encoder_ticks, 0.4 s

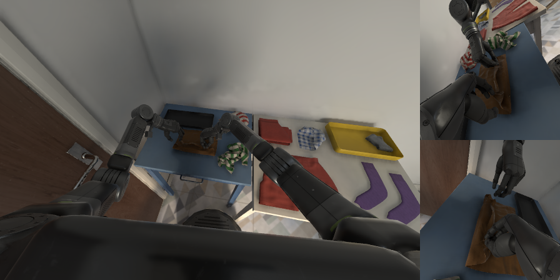R joints 49 -2 -52 39 73 -62 -48, 489 64 803, -24 4 -97, 30 95 -3, 0, tips 16 46 122, 21 56 125, 2 48 122, -11 43 56, -22 41 51. L joints 29 22 -11 71 59 -85 -68, 496 236 846, -2 0 -100, -32 95 1, 28, tips 15 -25 124, 23 -68 125, 6 -68 125, -10 -40 66, -22 -39 60. Torso joints 396. Base. Head 5 55. Camera 65 8 1477, 57 5 -82, 9 -100 0
2604,2024,1456,2490,2874,1344,1497,0,16,46,122,21,56,125,2,48,122,-11,43,56,-22,41,51,2382,2298,1927,2854,2718,1083,1275,28,15,-25,124,23,-68,125,6,-68,125,-10,-40,66,-22,-39,60,396,0,0,2048,2105,2672

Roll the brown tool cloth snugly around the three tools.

2605,2023,1456,2489,2874,1344,1496,0,19,72,107,20,37,117,5,39,116,-11,43,56,-21,41,52,2368,2303,1935,2881,2715,1090,1289,28,15,-25,125,24,-69,125,6,-68,125,-10,-40,66,-21,-39,60,396,0,0,2048,2105,2672
